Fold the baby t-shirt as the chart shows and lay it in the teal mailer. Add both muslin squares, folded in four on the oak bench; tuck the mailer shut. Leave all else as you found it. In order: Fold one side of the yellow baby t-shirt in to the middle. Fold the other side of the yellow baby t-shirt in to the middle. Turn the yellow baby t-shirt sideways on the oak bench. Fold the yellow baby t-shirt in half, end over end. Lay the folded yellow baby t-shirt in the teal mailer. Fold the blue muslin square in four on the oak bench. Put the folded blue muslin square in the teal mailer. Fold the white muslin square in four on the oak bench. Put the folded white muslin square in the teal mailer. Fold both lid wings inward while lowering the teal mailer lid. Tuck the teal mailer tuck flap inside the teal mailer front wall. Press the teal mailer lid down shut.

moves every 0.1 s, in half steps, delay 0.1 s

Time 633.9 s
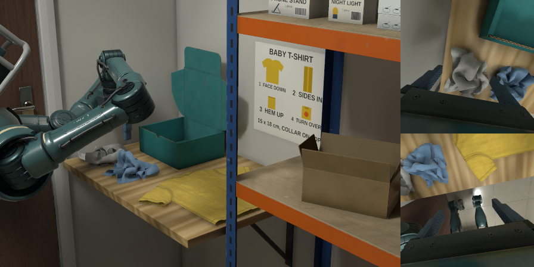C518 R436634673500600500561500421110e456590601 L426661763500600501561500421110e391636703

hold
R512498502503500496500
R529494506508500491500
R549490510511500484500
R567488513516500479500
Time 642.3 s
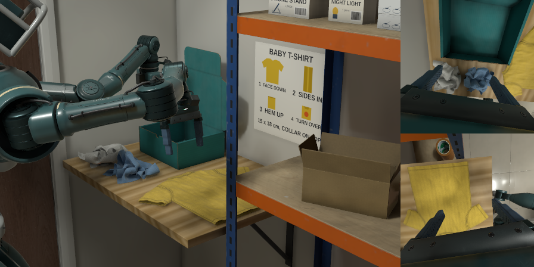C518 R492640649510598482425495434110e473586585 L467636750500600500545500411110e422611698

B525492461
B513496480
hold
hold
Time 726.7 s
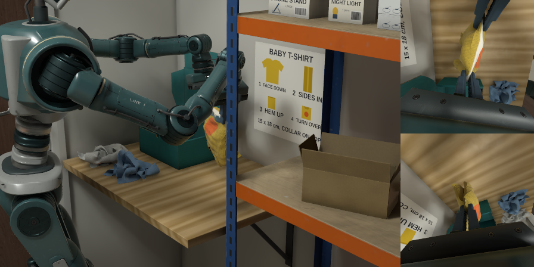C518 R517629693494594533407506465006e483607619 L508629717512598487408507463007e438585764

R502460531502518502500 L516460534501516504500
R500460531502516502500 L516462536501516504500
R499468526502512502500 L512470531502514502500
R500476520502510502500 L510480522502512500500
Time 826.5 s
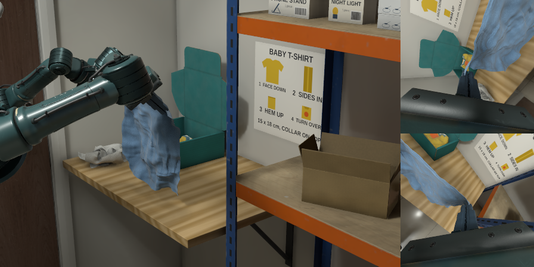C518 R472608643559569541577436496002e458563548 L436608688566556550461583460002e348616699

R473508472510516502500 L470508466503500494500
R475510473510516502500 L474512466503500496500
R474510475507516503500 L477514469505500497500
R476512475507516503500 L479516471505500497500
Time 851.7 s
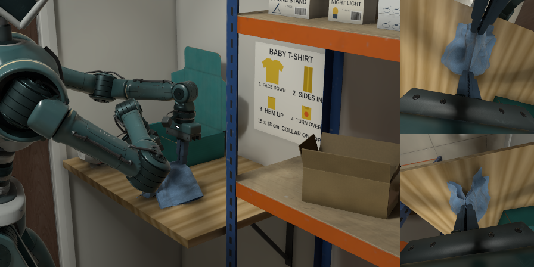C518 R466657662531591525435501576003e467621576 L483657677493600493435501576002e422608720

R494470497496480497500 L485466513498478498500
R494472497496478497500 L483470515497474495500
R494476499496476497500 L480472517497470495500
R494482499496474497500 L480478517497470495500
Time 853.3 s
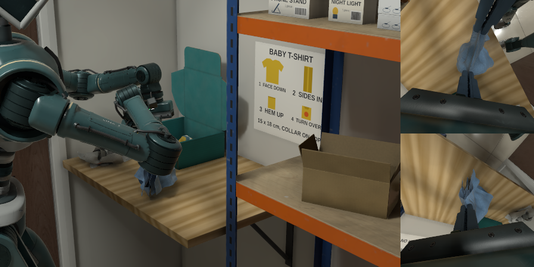C518 R461648663520591537403513521003e472611572 L465647686513599489402514514002e400611738

R497502506500480498500 L477500512500478498500
R497502504498484498500 L480498510500480498500
R497502504498488498500 L484498507500484498500
R498502502500492498500
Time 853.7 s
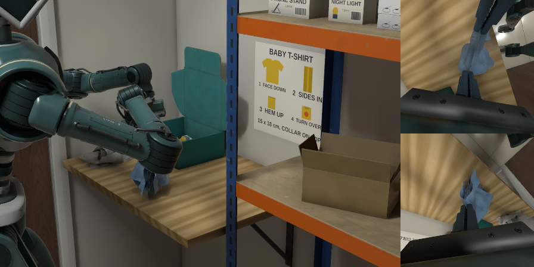C518 R460647664517590539401515508003e473610572 L461647687516598491401516499002e396611740

L497500504
hold
R502502498
hold
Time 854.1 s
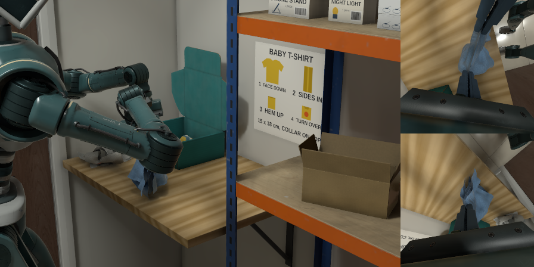C518 R460648665516590540401515505003e473610571 L460647688517598491401516497002e395611740

hold
hold
hold
hold
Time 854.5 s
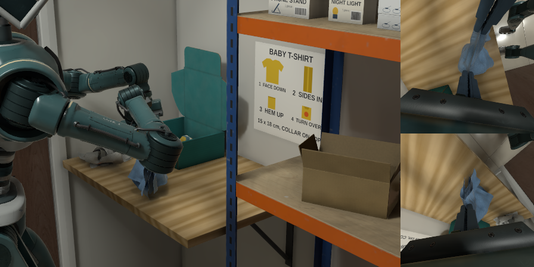C518 R460648665516590540401515505003e473610571 L460647688517598491401516497002e395611740

hold
hold
hold
R513496496501502496500 L512494500501498496500
R528492493501502494500 L523490496502496492500
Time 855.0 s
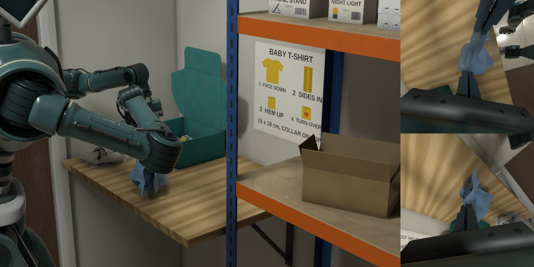C518 R462647664518590541402517506003e473610571 L462647687518598491402518496002e396611740

R543490490502502492500 L536488495502496488500
R551490490502504488500 L546488495500496488500
R553490490505504487500 L550490493498496487500
R553492488504504489500 L550492493501496486500
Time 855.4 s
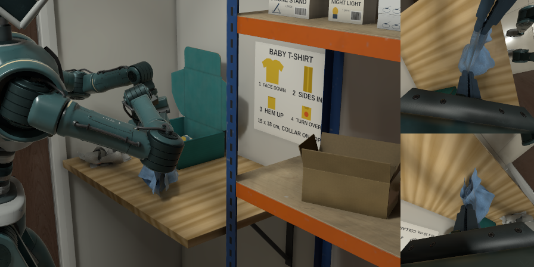C518 R470645663524587542403523508003e474608567 L470645686526596491403525494002e400612737

R553496488504504489500 L548494495501496486500
R553498488504504489500 L548496495501496486500
R551500490504504489500 L550498495501496486500
R553502490505506487500 L550498495503496486500
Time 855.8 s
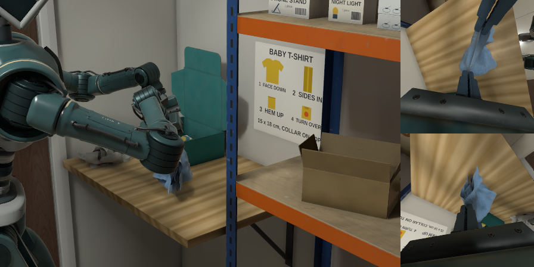C518 R481644661532584545405530511003e474607562 L480644684535593492407535492002e404613734

R557506489507506487500 L554504496503496486500
R561512489507506487500 L556510497501496484500
R557518489507506487500 L552518496501496484500
R549524489507506487500 L543524498503496486500
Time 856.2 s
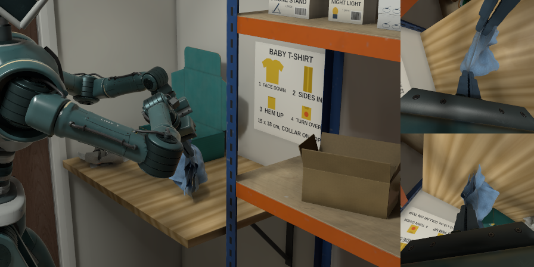C518 R493646659541578547409538516003e473608558 L491646682545589493411545490002e408615730

R528532491504506491500 L524528501502496490500
R507538495501504494500 L504534503502498492500
R491544496 L487544504
R481548494499502496500 L479548504
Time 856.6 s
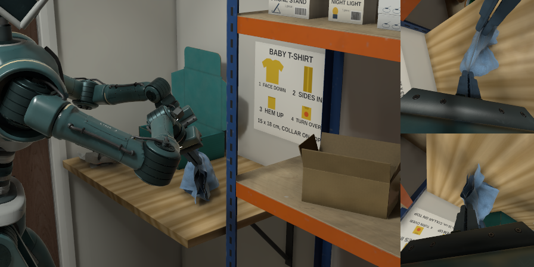C518 R495654659545575548411542519003e471613557 L493654681550586494414550489002e406618729

R477548493 L475546503
R473544495 L471542504
R471540494500502500500 L467540504
R467540494 L465538503
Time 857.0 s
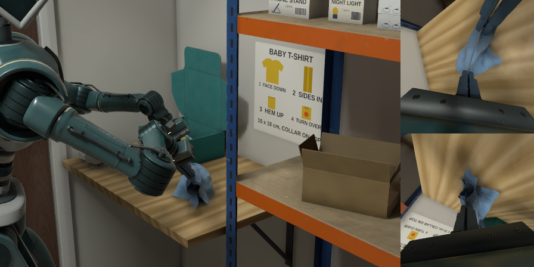C518 R489663658546574548412543519003e468619556 L487663681551586494414550489002e400622730

R465538491 L463536501
R465536491e490518500 L463536501
R465534493e501500504 L463534503
R464532497e532450523 L463532503
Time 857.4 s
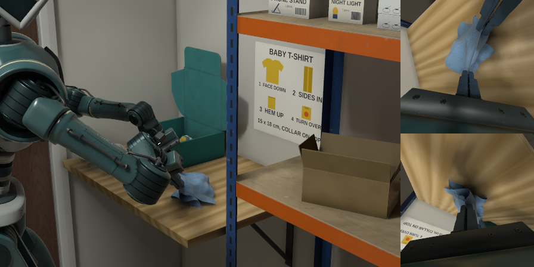C518 R481671657546574548412543519003e466622557 L479670680551586494414550489002e394625732

R464528497e556404548 L465528503
R466526497500500500500e560372579 L467524502
R468524496500500502500e543358612 L469522500
R472520497e519356632 L472520499
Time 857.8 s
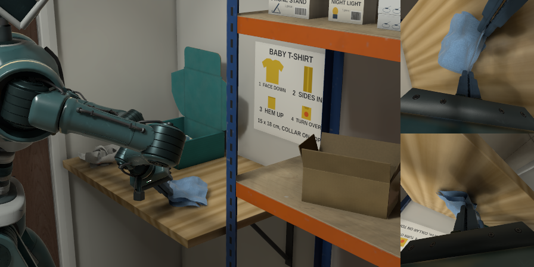C518 R472677657546574549412543519003e477597573 L471676680550586494414550489002e388627733

R487514491496502499500e494380625 L478516500
R500508488e488436571 L488508500
Re496476520
R501502494500502502500
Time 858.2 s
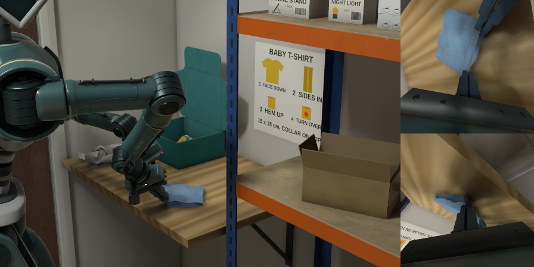C518 R471678656547574548412543519003e476581590 L469678679550586494414550489002e386628734

L501500506502498498500
hold
hold
hold
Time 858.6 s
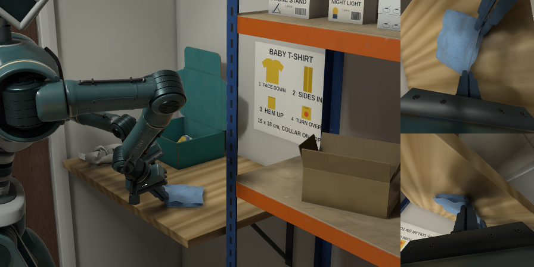C518 R471678656546574548412543519003e476581590 L469678679551586494414550489002e386628734

R500500500500500500500 L500500500500500500500
hold
hold
hold
R500500500 L500500500
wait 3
R500500500500500500529 L500500500500500500530
hold
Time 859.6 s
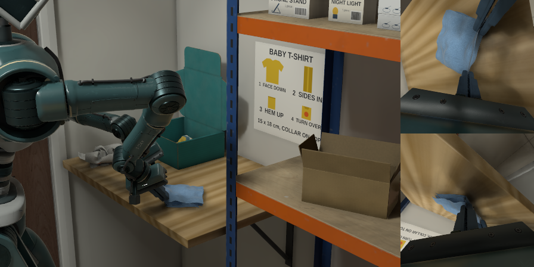C518 R471678657546574548412543519003e476581589 L469678679551586494414550489002e386628734

hold
hold
hold
hold
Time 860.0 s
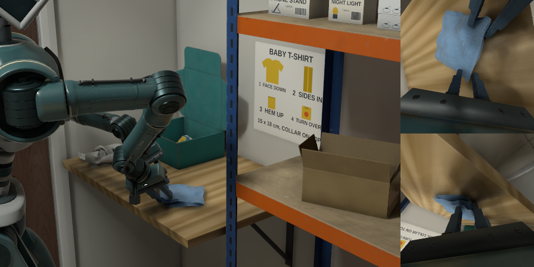C518 R471678656547574548412543519032e476581589 L469678679551586494414550489032e386628734

hold
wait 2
R489494496500500502500e502500492 L491492504502500502500e500498500
R478484490497500504500e506504481 L482480509503498507500e498488510
R480478490495498507500e508498469 L482474509500500510500
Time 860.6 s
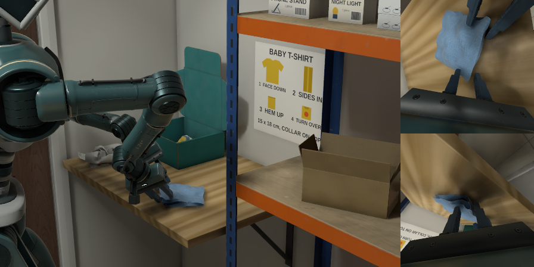C518 R470677656546575548411542519032e477581587 L468677680550587495414549489032e386627735

R489474494494494511500e509488465 L491472506499502514500
R497476495493492517500 L499476504500502520500
R503478496492490519500e505476462 L504478501500502522500
R504480499492488521500e506480456 L504480501499502524500
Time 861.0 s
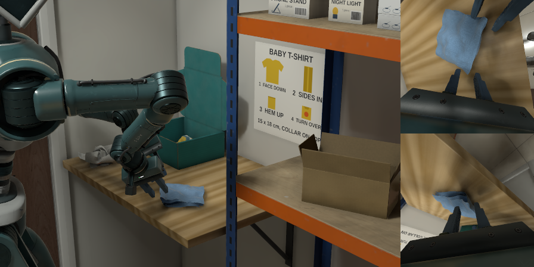C518 R467671654536581545407534513032e478577580 L466671681539592495408538490032e391624735

R505486497492488523500e502482470 L504486501499502524500
R506490499494490521500e499480482 L506488501499502524500
R506494499494490519500e501480484 L504494501497502524500
R508494502494490519500e500484490 L506492499498502522500
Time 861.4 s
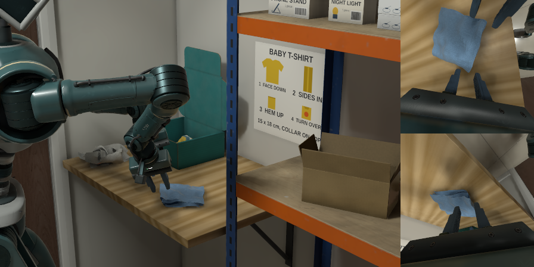C518 R468669654519588543402519503032e478572574 L467668681521598494403521491032e399621733

R508496502494490521500e500490492 L506496499498500522500
R506498499497492518500e499494494 L506500499498500520500
R504498499497494514500e501498496 L506498499499502514500
R500500498498496508500 L502500500500500508500
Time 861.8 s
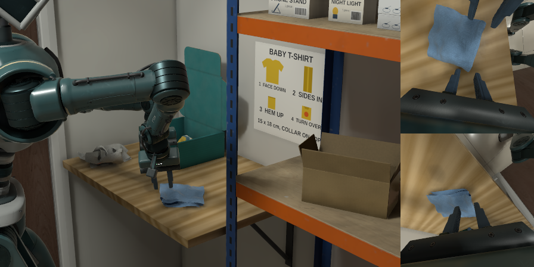C518 R470668654504591541400506496032e478571573 L468667681506600492400505492032e405619729

R500500500 L502500500500500502500
hold
hold
R500502500500500500504 L500502500500500500504
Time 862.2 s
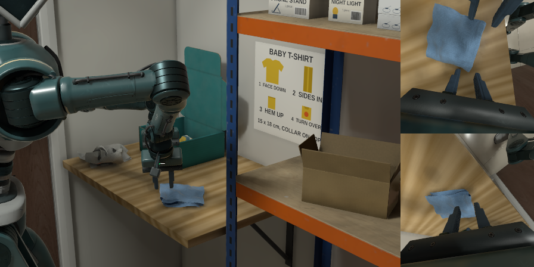C518 R470668654501591541400503495032e478571573 L469667681504600492400503492032e405619729

R499514504500502502500 L502514500500502502500
R499528506 L504532499500504502500
R500536508500504502500 L504542499500506502500
R501538506500504502500 L505542497500508502500
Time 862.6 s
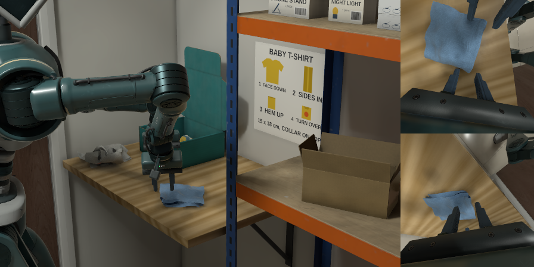C518 R470672655501591541400502496036e479575575 L469672681503600492400502494036e406621727

R501536506499504504500 L507540497500508502500
R501536506499504504500 L506538499500506502500
R501526506 L502528498500504502500
R500512502 L500514498
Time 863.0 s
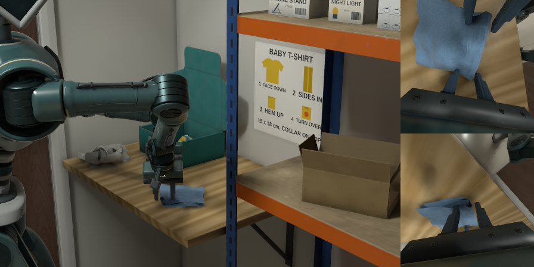C518 R470680657499592540400500499036e478581577 L471680681500600491400500500036e406623725

R500504502 L500506500
R500504502
R502504502
R500504502 L500502500
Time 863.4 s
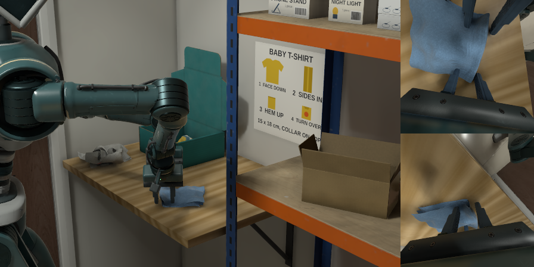C518 R470681657500592540400500499036e478582577 L470682680500600491400500500036e406623725

R500504502 L500504500
R500504502 L500504500
L500504500
hold
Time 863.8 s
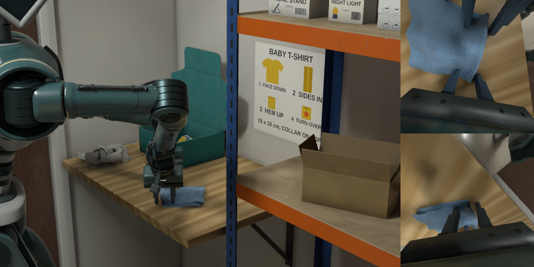C518 R470681658500592540400500499036e478583578 L470682680500600491400500500036e406623725

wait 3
R500504500 L500502500
L500504500
hold
L500504500
R500506502 L500506500
hold
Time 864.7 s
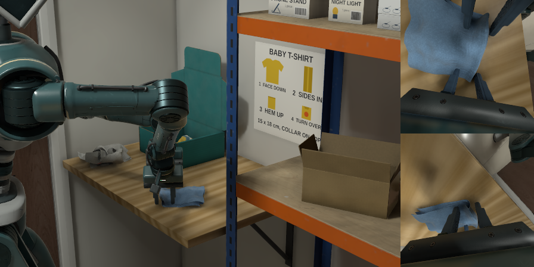C518 R470681658500591540400500500036e478583578 L470682680500600491400500500036e406624725

hold
R500504500500500500493 L500506500500500502493
hold
L500504500500500502493
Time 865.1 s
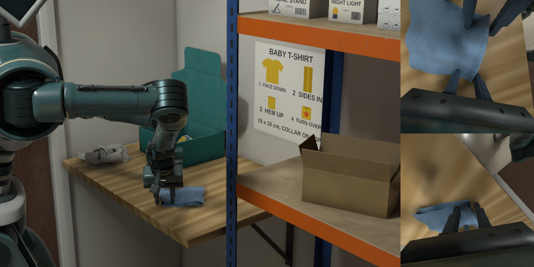C518 R471681658501591541400501500029e478583578 L471682680500600491400500500029e406624724

R498506500500500502493 L498506500500500500493
L498506500500500500493
R496506499500500502493 L498504500500500502493
L498506502502500502493
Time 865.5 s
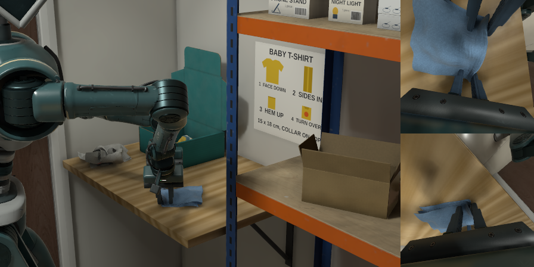C518 R471681658500591541400501500016e478583578 L471682680501600491400501500016e406624725

R498506498500500502494 L500506500502500500493
L500506500500500500500
R500506498498500500497 L500506500500500502496
L500506500500500502500
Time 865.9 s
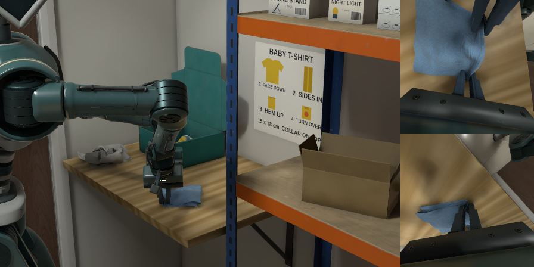C518 R470681658500591541400500500005e478583578 L470682680500600492400500500009e406624724

R500506498500500500497 L500506500
hold
R502508498 L500506500500500500497
R502506498498500502500
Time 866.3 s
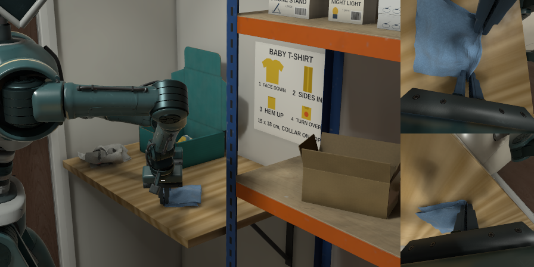C518 R470681658500591541400500500003e478583578 L471682680501600492400500500008e406624724

L500506500500500500497
hold
R502508498 L500506500500500502497
hold
